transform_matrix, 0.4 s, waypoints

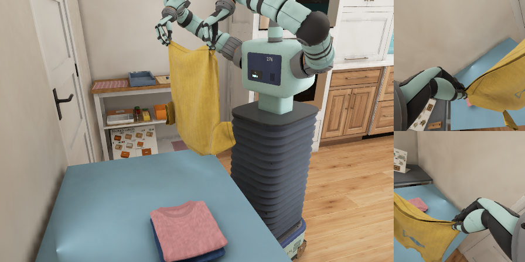R 476 -179 505, 0 42 -91, 100 0 0, 0, tips 11 35 105, 18 41 105, 4 43 106. L 477 87 504, 0 9 -100, -100 0 0, 0, tips 12 -36 105, 18 -42 106, 3 -40 104. Base. Camera 1081 775 588, -57 -73 -39, -79 62 -2
right matrix: -0.004 1.000 0.000 0.476 0.906 0.004 0.424 -0.179 0.424 0.002 -0.906 0.505; gripper: 0.000; thumb: 0.011 0.035 0.105; index: 0.018 0.041 0.105; middle: 0.004 0.043 0.106
left matrix: 0.000 -1.000 0.004 0.477 -0.996 0.000 0.087 0.087 -0.087 -0.004 -0.996 0.504; gripper: 0.000; thumb: 0.012 -0.036 0.105; index: 0.018 -0.042 0.106; middle: 0.003 -0.040 0.104
base: 0.000 0.000 0.000

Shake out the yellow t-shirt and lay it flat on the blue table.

right matrix: -0.004 1.000 -0.001 0.478 0.906 0.005 0.424 -0.177 0.424 0.001 -0.906 0.505; thumb: 0.016 0.065 0.089; index: 0.015 0.023 0.095; middle: 0.004 0.032 0.099
left matrix: 0.001 -1.000 0.002 0.480 -0.996 -0.001 0.086 0.089 -0.086 -0.002 -0.996 0.503; thumb: 0.016 -0.066 0.089; index: 0.015 -0.022 0.095; middle: 0.004 -0.031 0.099
base: -0.023 -0.058 0.096
